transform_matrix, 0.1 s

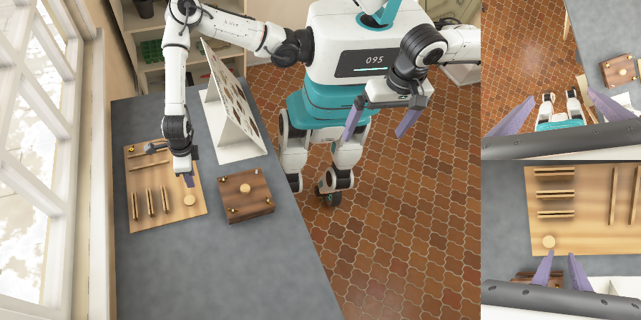R 310 -563 914, 1 1 -100, -100 -2 -1, 33. L 368 -56 1165, 0 0 -100, 0 -100 0, 128. Base. Camera 832 -431 1769, -56 4 -83, 8 100 -1
right matrix: 0.021 -1.000 0.010 0.310 -1.000 -0.021 0.008 -0.563 -0.008 -0.010 -1.000 0.914; gripper: 0.033
left matrix: 1.000 0.001 -0.002 0.368 0.001 -1.000 -0.001 -0.056 -0.002 0.001 -1.000 1.165; gripper: 0.128
base: 0.000 0.000 0.000

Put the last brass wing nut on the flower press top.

right matrix: 0.237 -0.972 0.002 0.269 -0.972 -0.237 -0.001 -0.613 0.002 -0.001 -1.000 0.908; gripper: 0.030
left matrix: 1.000 0.001 0.000 0.368 0.001 -1.000 0.000 -0.056 0.000 0.000 -1.000 1.165
